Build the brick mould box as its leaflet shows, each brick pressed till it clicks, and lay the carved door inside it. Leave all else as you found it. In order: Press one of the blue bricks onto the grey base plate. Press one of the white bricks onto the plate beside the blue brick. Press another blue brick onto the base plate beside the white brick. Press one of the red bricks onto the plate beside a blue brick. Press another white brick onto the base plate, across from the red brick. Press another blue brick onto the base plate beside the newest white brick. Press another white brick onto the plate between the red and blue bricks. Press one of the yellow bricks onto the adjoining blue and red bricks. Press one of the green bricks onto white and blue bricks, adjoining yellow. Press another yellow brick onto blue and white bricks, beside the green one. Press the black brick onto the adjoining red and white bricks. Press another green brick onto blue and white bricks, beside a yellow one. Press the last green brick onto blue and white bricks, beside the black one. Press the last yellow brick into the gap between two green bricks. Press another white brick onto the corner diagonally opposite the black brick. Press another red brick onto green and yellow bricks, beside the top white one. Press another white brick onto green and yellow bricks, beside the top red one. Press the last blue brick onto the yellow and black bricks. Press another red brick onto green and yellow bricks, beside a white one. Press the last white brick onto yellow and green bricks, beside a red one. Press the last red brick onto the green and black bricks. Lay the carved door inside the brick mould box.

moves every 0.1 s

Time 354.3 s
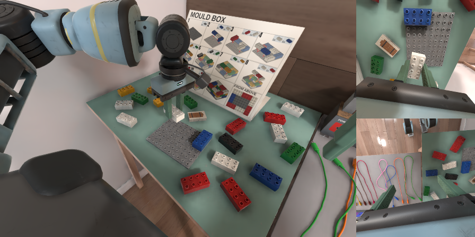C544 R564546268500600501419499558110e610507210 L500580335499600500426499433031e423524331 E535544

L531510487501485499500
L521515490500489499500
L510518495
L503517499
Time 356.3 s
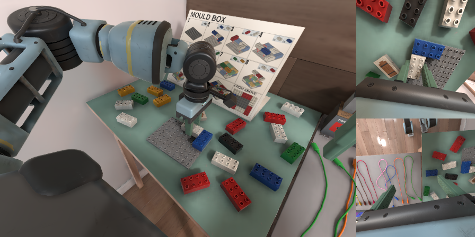C544 R564546268500600501419499558110e610507210 L512590329500600500438500421031e436526333 E535544

L500516500
L500517500
hold
hold
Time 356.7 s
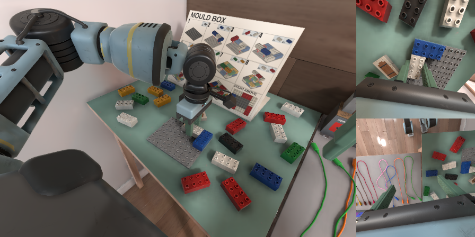C544 R564546268500600501419499558110e611507210 L513591329500600500438500421031e436527334 E535544

L500508500
L500502500e501496499
L500501500
hold
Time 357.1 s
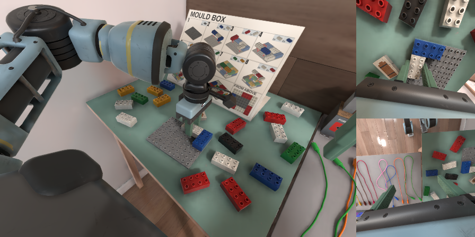C544 R564546268500600501419499558110e610506210 L512591329500600500438500421031e436526333 E535544

hold
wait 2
L500501500500500500514
hold
hold
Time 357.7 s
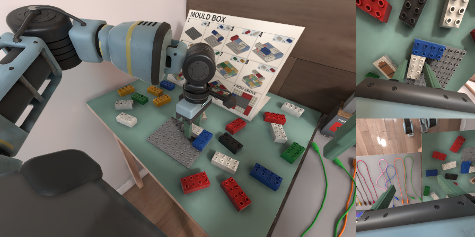C544 R564545268500600501419499558110e610506210 L512591329501600500439501421045e436526333 E535544

hold
L500495500
L500485500
L499477504500504500500
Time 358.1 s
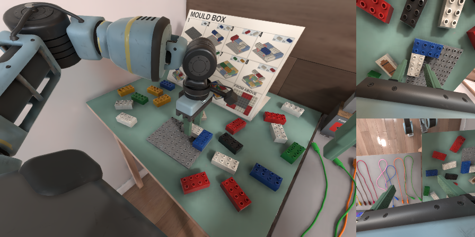C544 R564546268500600501419499558110e610506210 L512587329500600500438500422045e436525333 E535544

L497477510500511500500
L494482516500520500500
L492489522500528501500
L491494525500533501500e494502500
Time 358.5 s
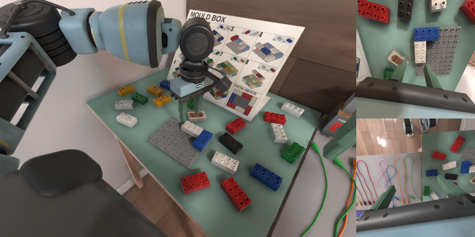C544 R564546268500600501419499558110e610506210 L510580336500600500416500446045e433524333 E535544

L491497526499535500500e494502500
L491498527500536500500
L491499527500536500500
L491500527500535500500
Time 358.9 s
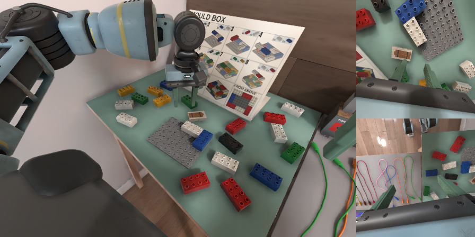C544 R564546268500600501419499558110e610507210 L506579348500600500400500496045e430526333 E535544

L491500526500535500500
L491501527500536500500e500503501
L490500527500535501500
L490500527500535501500
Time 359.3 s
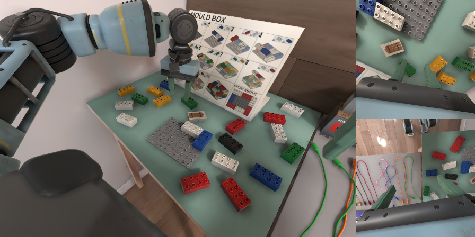C544 R564546268500600501419499558110e610507210 L502580360499600500412500547045e430528333 E535544

L491501526500535500500
L491501526500535500500
L491500527500536500500e505501501
L491500526500536500500
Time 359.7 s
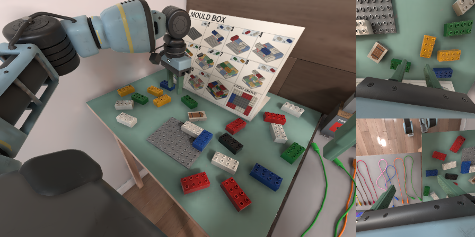C544 R564546268500600501419499558110e610506210 L498579371500600500448500585045e431530334 E535544

L491499526500535500500
L491500526500535500500
L491500527500536500500
L491501527500535500500
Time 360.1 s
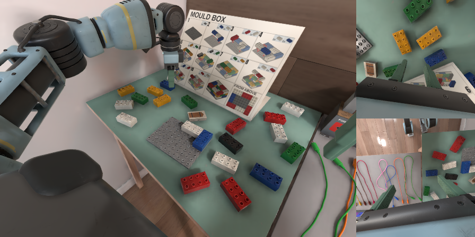C544 R564545268500600501419499558110e610506210 L494579383500600500498500600045e434532334 E535544

L491502526500535501500e515500501
L491504526500535501500e517501501
L492507525500536500500e517504501
L492511521500532500500
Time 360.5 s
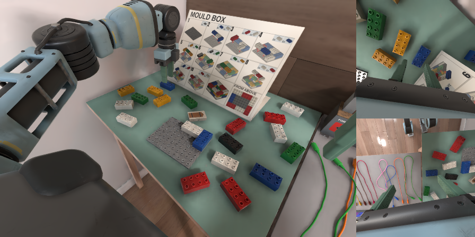C544 R564546268500600501419499558110e610507210 L491582394500600500548500588045e441533335 E535544

L494514515500524500500
L498512508500516500500
L499506503
hold
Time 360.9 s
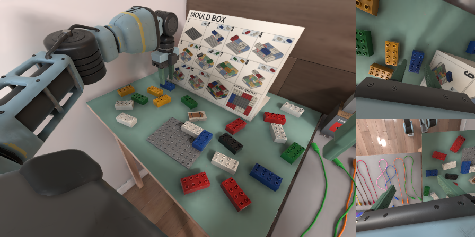C544 R564546268500600501419499558110e610507210 L490586397500600500564500577045e445536335 E535544

hold
hold
hold
L501504500
L501509500500501500500
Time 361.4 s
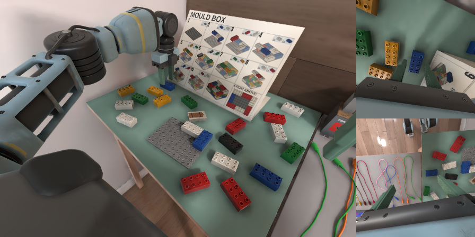C544 R564546268500600501419499558110e610507210 L490587397500600500563500577045e444536335 E535544

L501512500
L500512500
L500510500
L500508500
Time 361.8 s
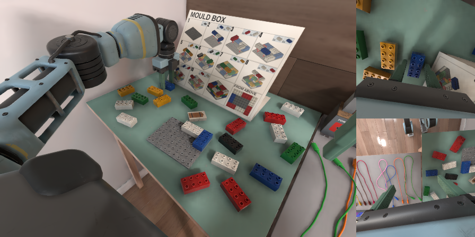C544 R564546268500600501419499558110e610507210 L490592397500600500564500577045e444539335 E535544

L500505500
hold
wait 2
L500500500500500500460
L500500500500500500460
